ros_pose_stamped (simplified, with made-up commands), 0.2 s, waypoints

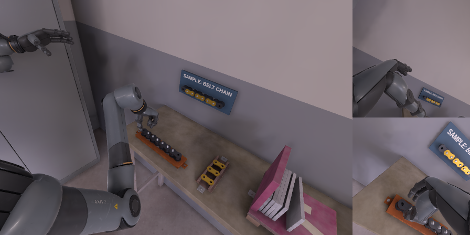R 582 -258 72, -7 5 -100, 86 -50 -8, 34, tips 17 22 123, 26 72 125, 6 72 125, -13 40 66. L 628 126 365, -3 -98 -19, -92 10 -39, 96, tips 17 13 122, 29 -106 123, 6 -107 125, -18 -107 121. Base. Camera 33 -461 568, 80 10 -60, 20 -97 10
right_pose: {position: {x: 0.5817, y: -0.2577, z: 0.0717}, orientation: {x: -0.867, y: -0.497, z: 0.015, w: 0.039}}
right_gripper: {position: 0.0340}
right_thumb: {thumb_x: 0.0169, thumb_y: 0.0216, thumb_z: 0.1234}
right_index: {index_x: 0.0258, index_y: 0.0723, index_z: 0.1249}
right_middle: {middle_x: 0.0056, middle_y: 0.0720, middle_z: 0.1245}
right_ring: {ring_x: -0.0131, ring_y: 0.0401, ring_z: 0.0662}
left_pose: {position: {x: 0.6280, y: 0.1258, z: 0.3647}, orientation: {x: 0.414, y: -0.650, z: 0.527, w: 0.357}}
left_gripper: {position: 0.0960}
left_thumb: {thumb_x: 0.0168, thumb_y: 0.0126, thumb_z: 0.1220}
left_index: {index_x: 0.0291, index_y: -0.1060, index_z: 0.1235}
left_middle: {middle_x: 0.0056, middle_y: -0.1069, middle_z: 0.1246}
left_ring: {ring_x: -0.0180, ring_y: -0.1070, ring_z: 0.1210}
base: {forward: 0.0000, left: 0.0000, turn_left: 0.000}

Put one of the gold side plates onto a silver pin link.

right_pose: {position: {x: 0.5818, y: -0.2576, z: 0.0721}, orientation: {x: -0.867, y: -0.497, z: 0.015, w: 0.039}}
right_gripper: {position: 0.0441}
right_thumb: {thumb_x: 0.0169, thumb_y: 0.0076, thumb_z: 0.1254}
right_index: {index_x: 0.0278, index_y: 0.0883, index_z: 0.1269}
right_middle: {middle_x: 0.0056, middle_y: 0.0550, middle_z: 0.1116}
right_ring: {ring_x: -0.0134, ring_y: 0.0400, ring_z: 0.0654}
